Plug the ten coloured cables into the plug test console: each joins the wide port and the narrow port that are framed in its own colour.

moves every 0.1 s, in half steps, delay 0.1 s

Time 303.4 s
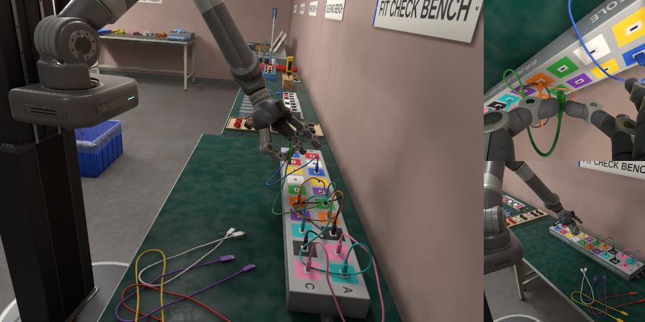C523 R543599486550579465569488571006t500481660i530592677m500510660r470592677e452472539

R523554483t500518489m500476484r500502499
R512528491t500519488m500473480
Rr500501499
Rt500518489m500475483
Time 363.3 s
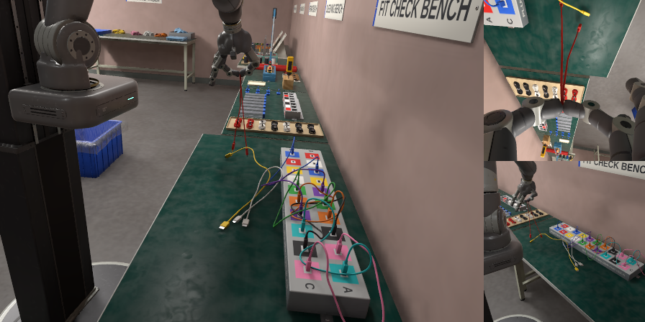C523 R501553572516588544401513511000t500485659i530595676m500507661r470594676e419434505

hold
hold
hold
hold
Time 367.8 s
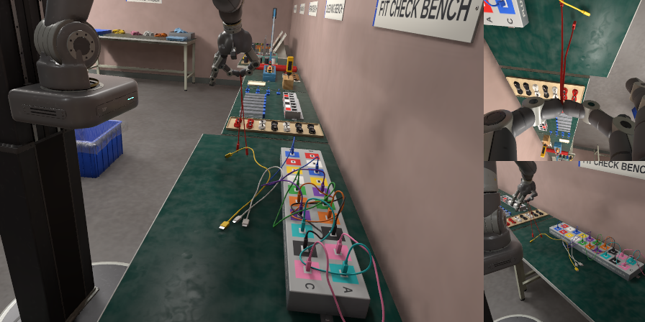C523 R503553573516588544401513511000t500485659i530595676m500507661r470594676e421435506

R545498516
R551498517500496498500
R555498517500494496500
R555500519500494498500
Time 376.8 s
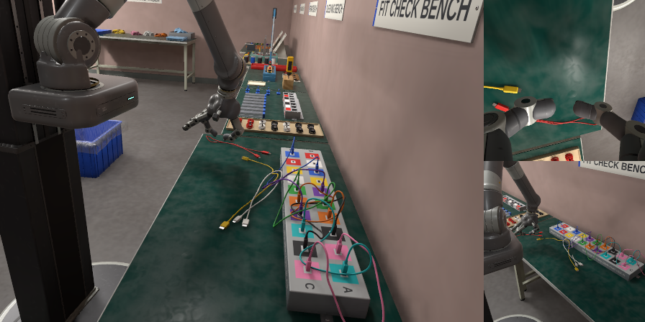C523 R488608557490596526406482530022t500476658i530624657m500522660r470624658e442459535

R524496379479516511500e502530530
R524496379478514509500e512538529
R524496379478514509500e518544529
R524496381478516509500e525548527
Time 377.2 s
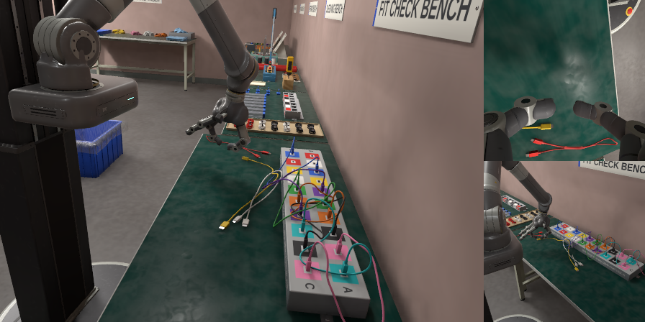C523 R493607530484598514412480544022t500476658i530624657m500522660r470624658e442465541

R524498381478516507500e531552520
R524498381480516507500e535558518
R522498381480516507500e542556506
R524498381478514505500e544566508
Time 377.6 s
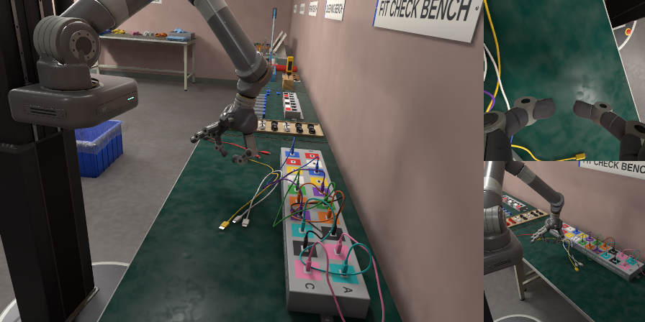C523 R499606500478598500421482559022t500476658i530624657m500522660r470624658e452479545

R524500381476514505500e546566502
R522502383476516503500e549556485
R522502381478516503500e551550475
R522500381478514503500
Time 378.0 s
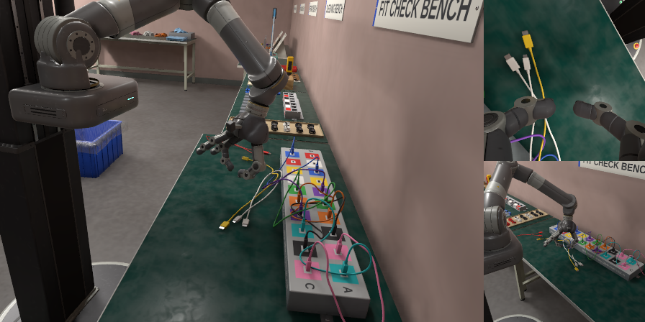C523 R503606476474596488428489569022t500476658i530624657m500522660r470624658e460489544

R522502383476516501500
R522504383474516501500
R522506381474516499500
R522508383474514499500
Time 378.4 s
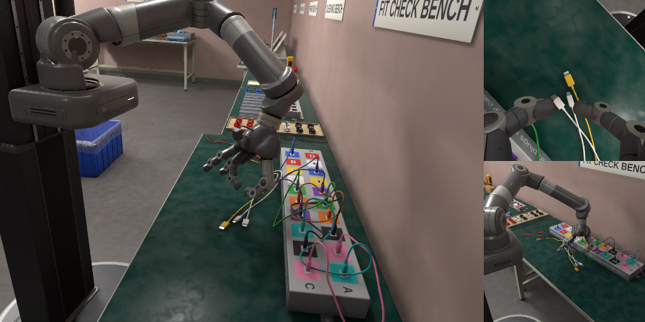C523 R508606446469591473439502579022t500476658i530624657m500522660r470624658e475505533

R520510391474514499500e536592468
R519514401476514497500e530596468
R514524425482510497500e521582473
R509528449490504499500
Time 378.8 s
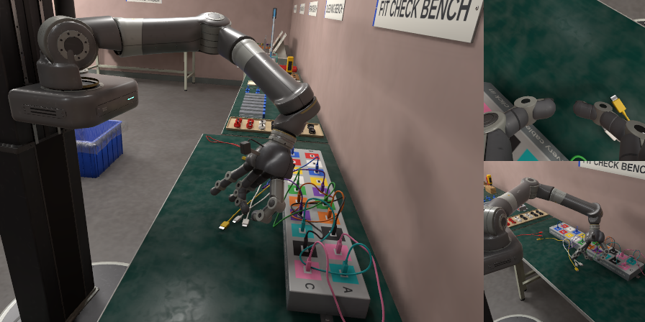C523 R512608424465586462447515584022t500476658i530624657m500522660r470624658e481520527

R505518478e504540492
R502506496498498498500
R500500502
hold
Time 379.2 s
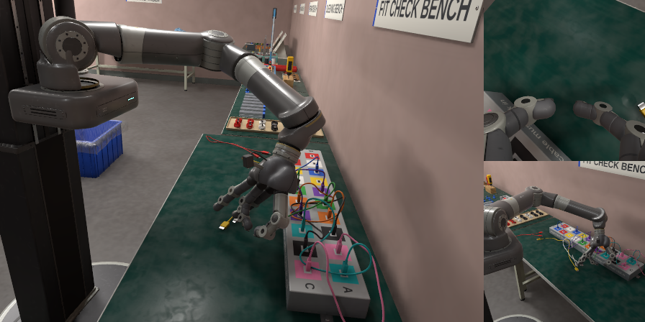C523 R514612417465584459449519584022t500476658i530624657m500522660r470624658e483529524

hold
hold
hold
R502500500
hold
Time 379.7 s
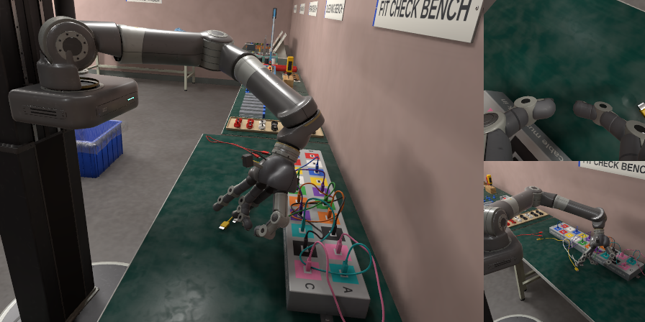C523 R513612417465584459449520584022t500476658i530624657m500522660r470624658e482529524

hold
hold
R498516500500502500500e498526500
R498532502e494554502
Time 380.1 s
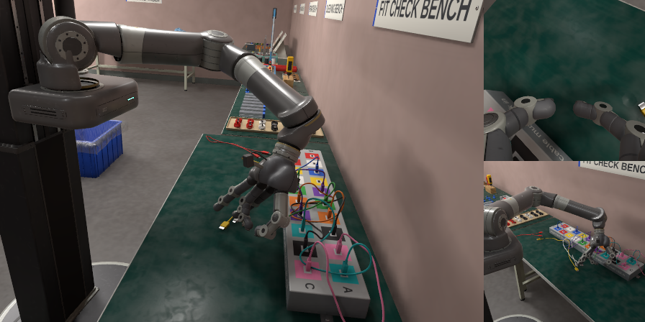C523 R514612417465584459449520584022t500476658i530624657m500522660r470624658e483529524

R498536500e492558502
R496530500e488552507
R488518503e487540511
R480506507e485528517
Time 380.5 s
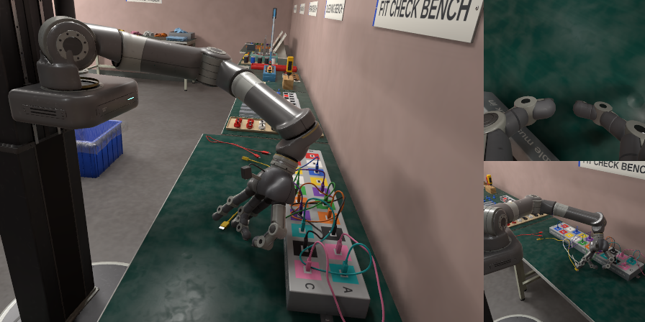C523 R513620418465584459449520584022t500476658i530624657m500522660r470624658e481541524

R471500514e479522527
R461500518e476516535
R453500525r500498501e474508539
R450500531r500501499e470500546
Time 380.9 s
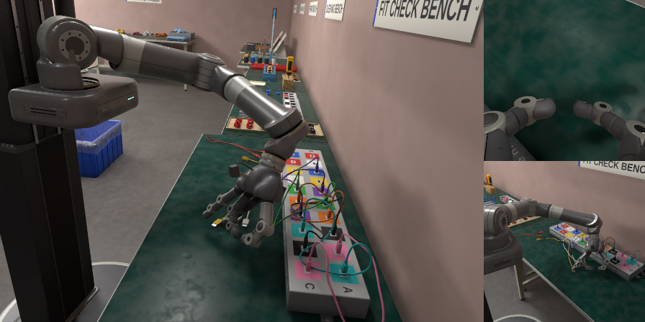C523 R506620421465584459449520584022t500476658i530624657m500522660r470624658e477546530

R450500533
R452502535r500503497
R460502534498500500500r500503497
R468500530r500504496
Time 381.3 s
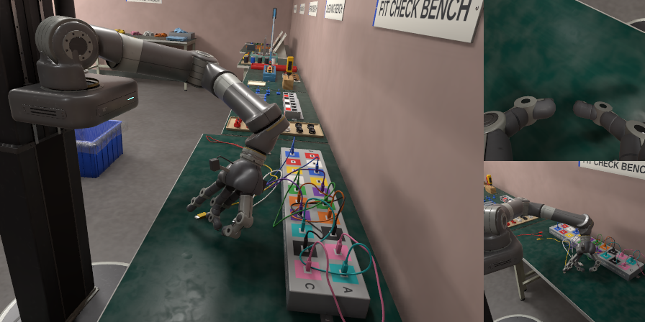C523 R494620429466584459450520584022t500476658i530624657m500522660r470621660e468546542

R475500523r500505495
R485500517r500506494
R494490506r500506494
R504480496r500506493
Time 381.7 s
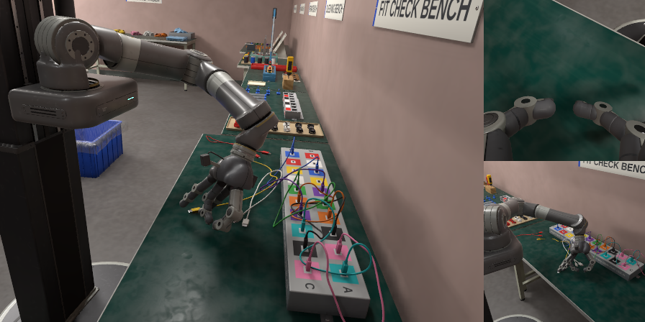C523 R490619433466584459449521584022t500476658i530624657m500522660r470621660e465545546

R511472489r500504496
R519468487r500503497
R537470476
R554478465r500503497
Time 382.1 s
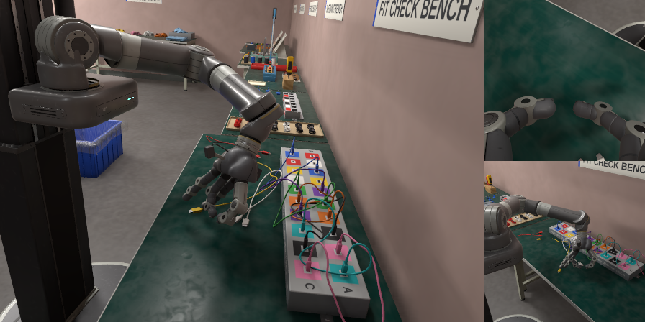C523 R493613431465584459449520584022t500476658i530624657m500522660r470621660e467542544

R566490456r500503497
R570504454r500503497
R562518461r500503497
R548532467r500503497
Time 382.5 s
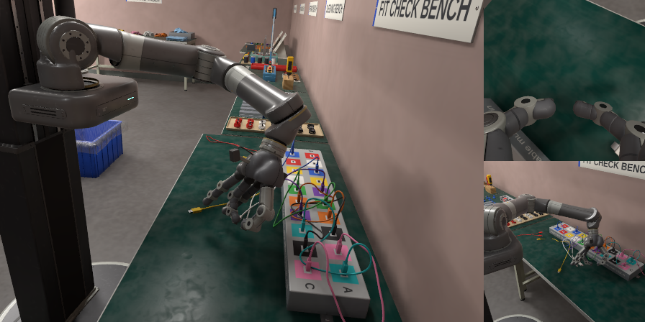C523 R508612421465584459450520584022t500476658i530624657m500522660r470620661e477540532

R529538480r500503497
R512536495r500503497
R506522508r500503497
R509506520r500503497
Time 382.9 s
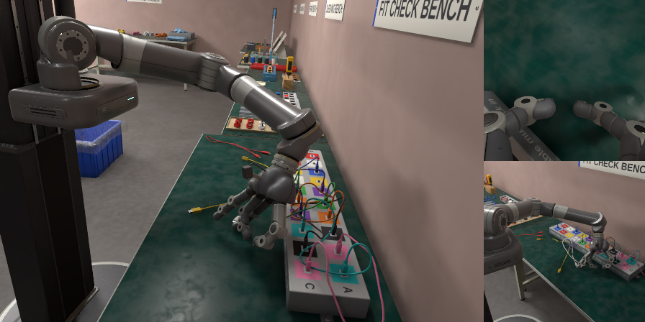C523 R514620418465584459450520584022t500476658i530624657m500522660r470618663e480545525

R508500532r500505496
R502502538r500507494e483508527
R486502541e474522535
R470500538r500506494e466532540
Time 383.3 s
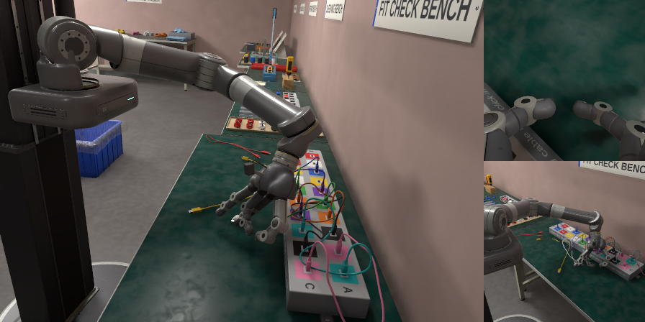C523 R514620426465584459449520584022t500476658i530624657m500522660r470620661e476547530

R464500532r500506494e468522538
R467500526r500507494
R475500519r500507493
R485500515r500509490e493484516
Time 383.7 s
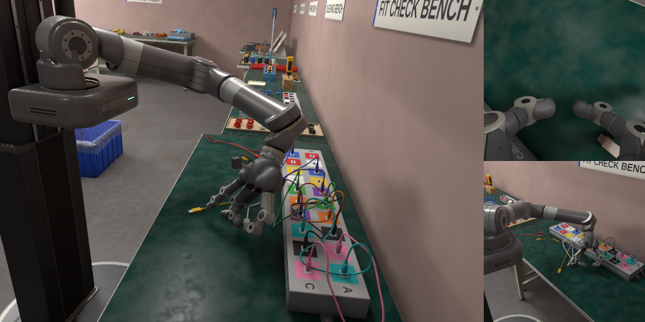C523 R507620432466584459449521584022t500476658i530624657m500522660r470622659e471550537

R494492504r500504496e500490504
R504478496r500503497e504498496
R504458496e508480498
R502446500r500502498e506468504
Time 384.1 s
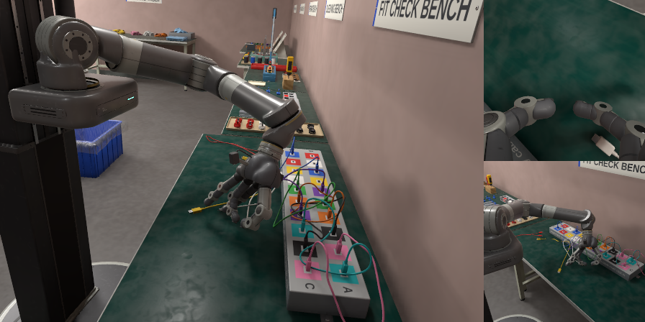C523 R507616432465584459449520584022t500476658i530624657m500522660r470624658e470548539

R500462500
hold
R500500498
hold
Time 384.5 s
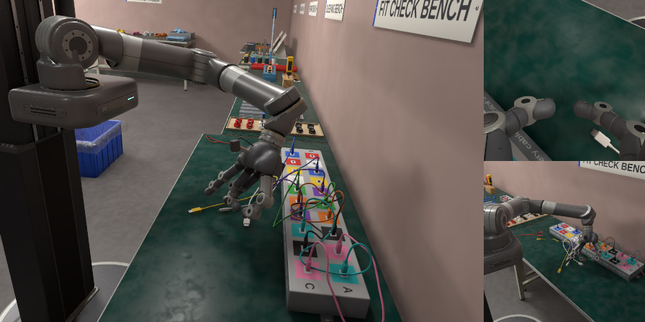C523 R507610432465584459450520584022t500476658i530624657m500522660r470623658e471544539

hold
hold
R500500500
R500488502
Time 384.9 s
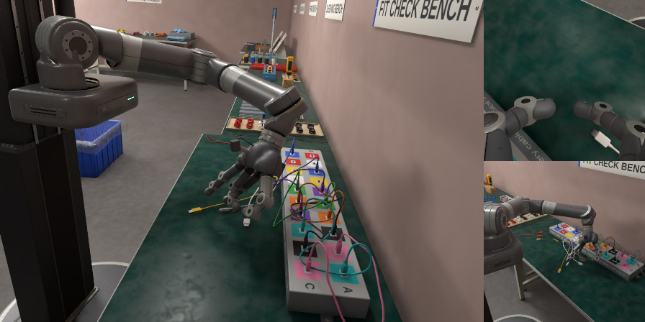C523 R507610432465584459450520584022t500476658i530624657m500522660r470623658e471544539

R502466506
R501454524502504506500
R501456548509512516500e512456495
R502474568511520525500e515486483
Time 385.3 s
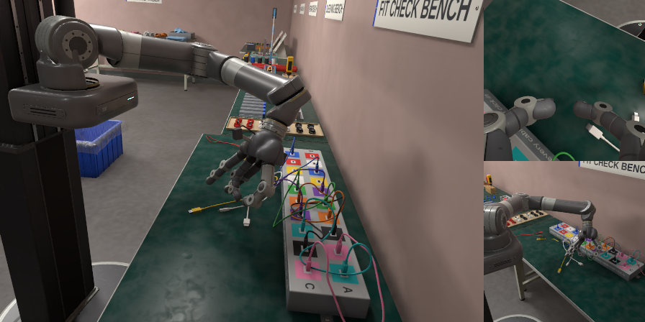C523 R507602437462584461451517585022t500476658i530624657m500522660r470623658e471539540

R498504582514524531500e517512475
R497532588514526533500e518524469
R495548586514526533500e522520463
R494556576514524529500e526510459
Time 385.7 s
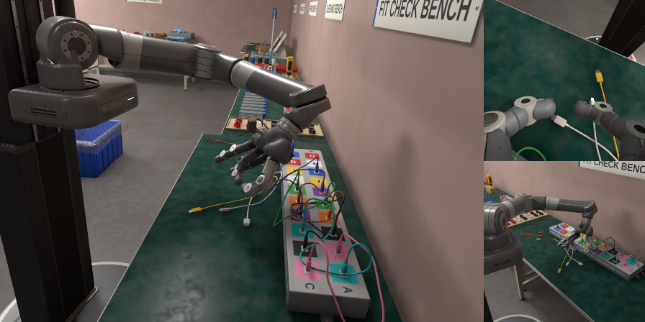C523 R506604455438575477464499593022t500476658i530624657m500522660r470623658e474540536

R495562564513522525500
R496560546511516519500
R497554528507510512500
R497538514504506506500
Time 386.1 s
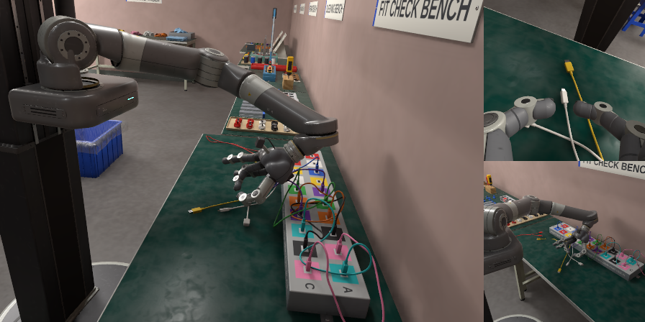C523 R505618468423564492479487597022t500476658i530624657m500522660r470623658e479544526

hold
R500504500
hold
hold
R490506499
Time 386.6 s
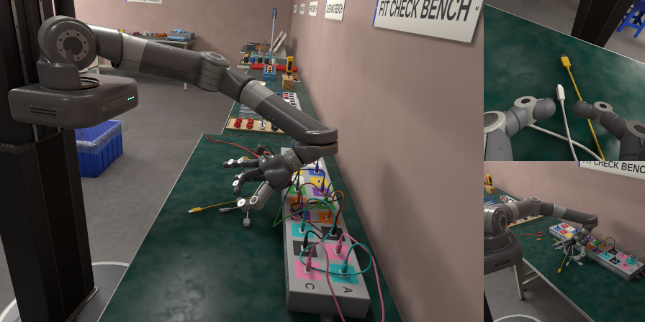C523 R504620469423563494480485597022t500476658i530624657m500522660r470623658e480545525

R478514497
R476520497
R480522497500498502500
R486522499
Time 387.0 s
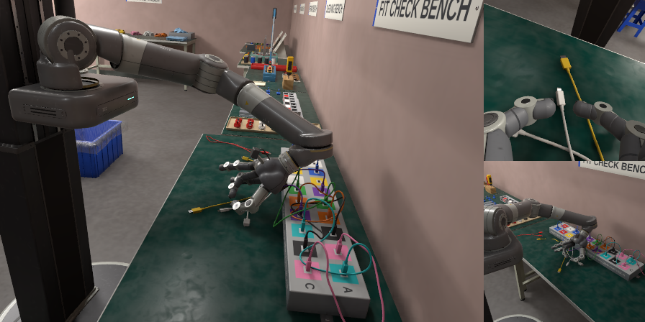C523 R501623469423563494480485597022t500476658i530624657m500522660r470623658e478547527

R492520500
R496514500
R498510498
R500506498
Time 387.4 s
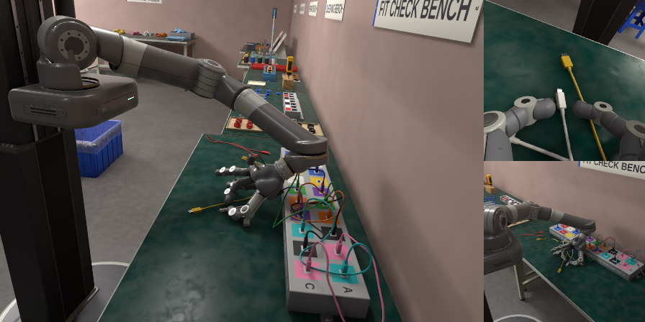C523 R499627469422563493480485597022t500476658i530624657m500522660r470623658e477551527

hold
Rt500504500m500496500r500501499
Rt500505500m500495500
R500502502500500500500m500495500
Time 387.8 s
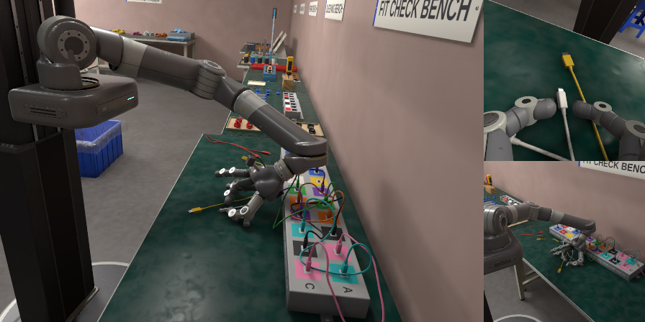C523 R499628468422563493480485597019t500478658i530624657m500520660r470623659e477551527

Rt500504500m500495500r500502498
Rt500503500m500495500
R500500500t500503500m500495500
Rt500504500m500495500
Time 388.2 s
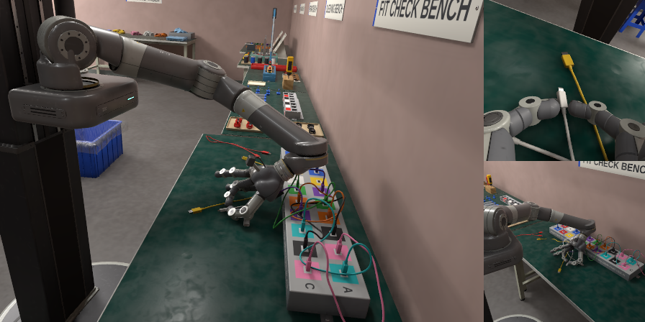C523 R499628469422563493480486597009t500482658i530624657m500514660r470622659e477551527

Rt500500499m500499500
Rt500501498i500499501m500497498r500502498
Rt500503497i500496504m500494496r500499501
Rt500503498i500493506r500494505
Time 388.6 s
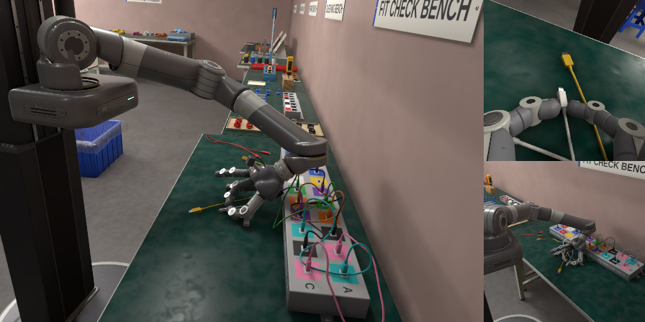C523 R499628469422563493480485597007t500482658i530624657m500513660r470622660e477551527

Ri500492506r500491507
Rt500504498i500492506m500494497r500490508
Ri500492506m500493496
Ri500492505
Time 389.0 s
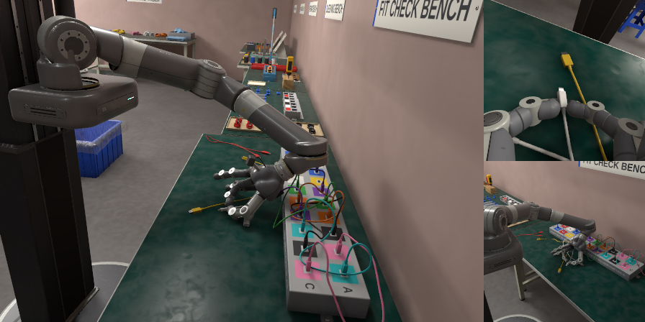C523 R499628469422563494480485597007t500482658i530615664m500513660r470618663e477551527

R500498498t500507496i500492505m500490494r500492506
R500476500t500512493i500492505m500482489r500494504
R502450502500500498500t500517490i500493504m500476484r500494504
R509430510511498487500t500516491i500492504m500477486r500497502
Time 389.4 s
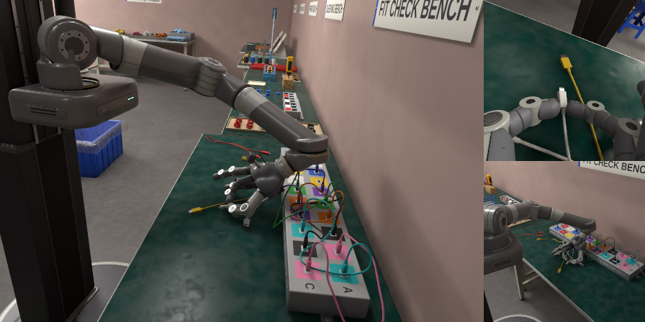C523 R499624469423563494480484597007t500482659i530606670m500512659r470611668e477549528

R515424517525496475500t500514491i500491504m500481489r500493504
R519428523536494464500t500516489i500493504m500480487r500493504
R523438525540492456500t500518488i500495503m500478486
R525446527537492450500t500519487m500477485r500495503
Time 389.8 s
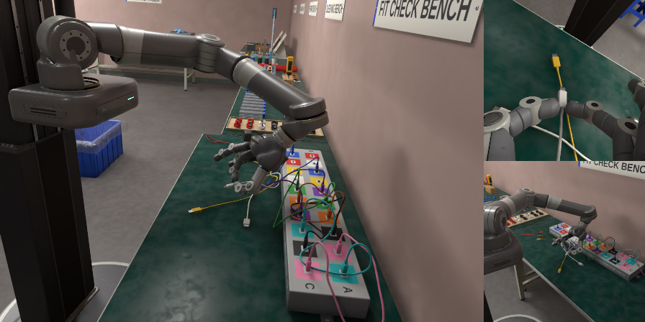C523 R503609473439579507471470591006t500482660i530597675m500511659r470604672e476533534

R526450529535494448500r500495503
R526452529531496446500
R528456531525498443500r500498501
R530458532521504441500
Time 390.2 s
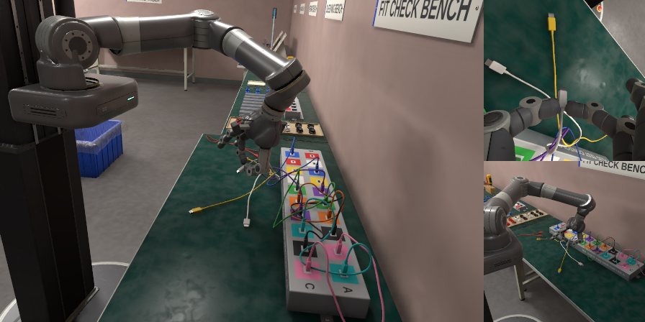C523 R511597481480594529450465579006t500482660i530595676m500511659r470599675e470513542

R534460536519508439500t500517488i500499500m500479487r500499500e464476536
R538464536513512439500t500516489m500481489r500499500e456502546
R540470538509516441500t500516488r500498500e449528557
R544478540503520446500t500518487m500478487r500497501e439560563
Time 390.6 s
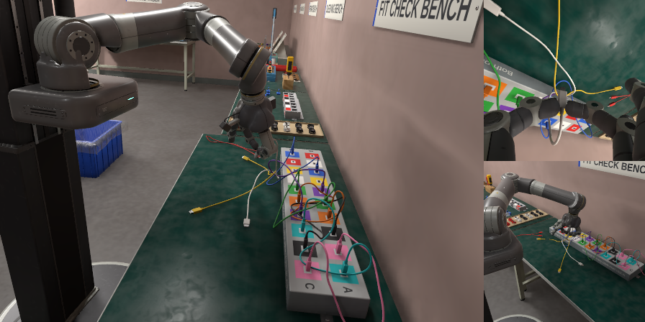C523 R519590488521590538444479580006t500482660i530594676m500511659r470598675e464511549

R548486538501524452500m500477486r500497501
R558502541500524458500
R570526542498524466500t500519486i500501500
R574548540499518478500
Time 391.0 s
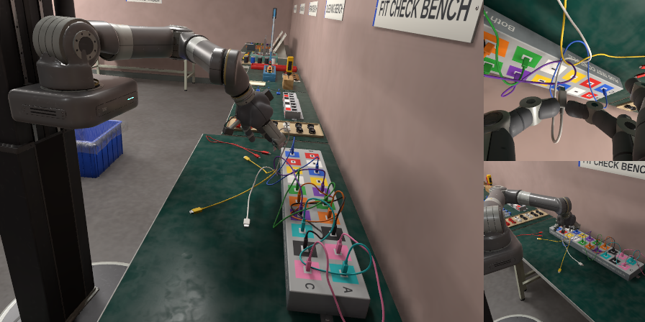C523 R532588497556577531455497589006t500482660i530594676m500511659r470595676e449529562

R572568534499508490500e472582501
R561574525500504496500
R545568518
R524552507t500519487m500475483e512504491
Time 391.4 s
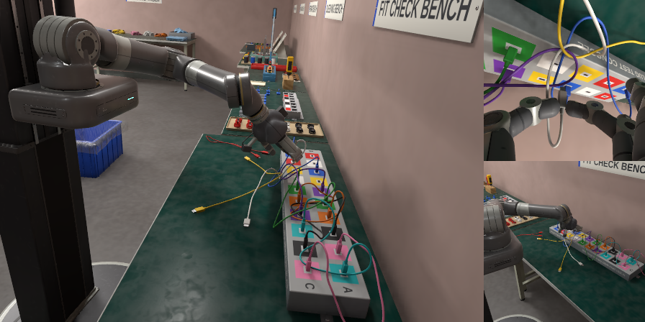C523 R547601504563573527460500592006t500482660i530595676m500511659r470595676e442547563

R510534493e518484493
R501522484e518486493
R497516480t500518488i500499500m500477485r500499501
R497510482t500515491i500497501m500481490r500497501
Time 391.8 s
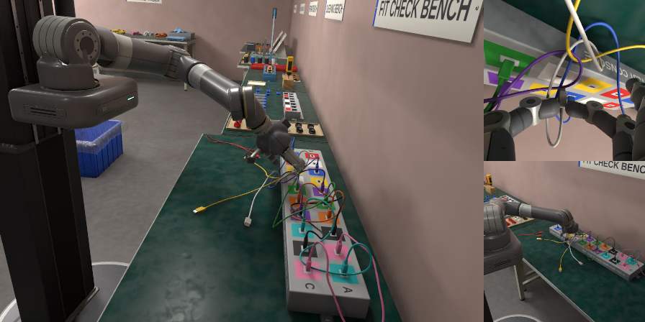C523 R549607502563573527460500592006t500482660i530595676m500511659r470595676e445545562

R499508490t500511493i500496502m500486493r500495502
Ri500498501m500487494r500498501
Rt500512493i500501500m500486492r500501500
Rt500513492i500502499m500483490r500502499
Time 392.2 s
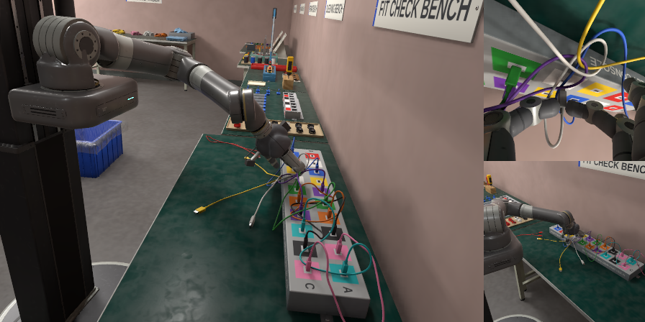C523 R548609500563573527460501592006t500482660i530592678m500512660r470592678e447546561

Rt500515491m500481488r500502499
Rt500516489i500502499m500478486
Rt500517489m500477486
Rt500519488m500475484
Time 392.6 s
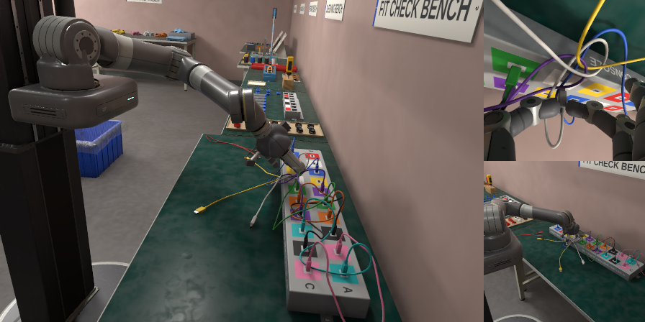C523 R548609500563573527461501592006t500482660i530594677m500512660r470594677e447546561

Rt500519487m500474482
Rt500520487
hold
hold
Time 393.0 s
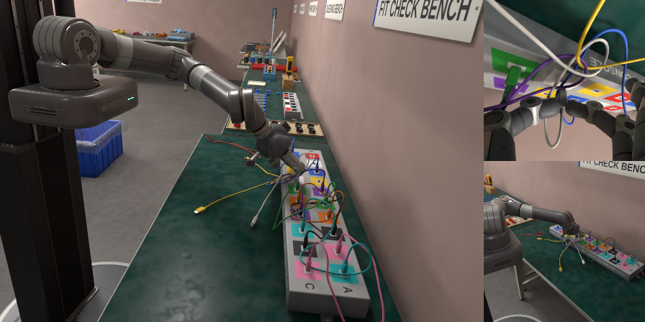C523 R548609500563573527461501592006t500482660i530594677m500511660r470594677e447546561

hold
hold
hold
hold
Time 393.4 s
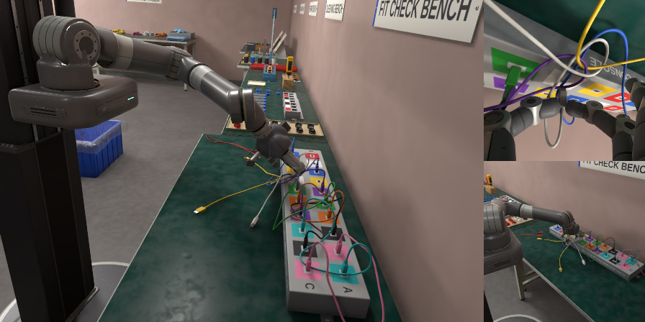C523 R548609500563573527461501592006t500482661i530594677m500511660r470594677e447546561

hold
hold
hold
hold
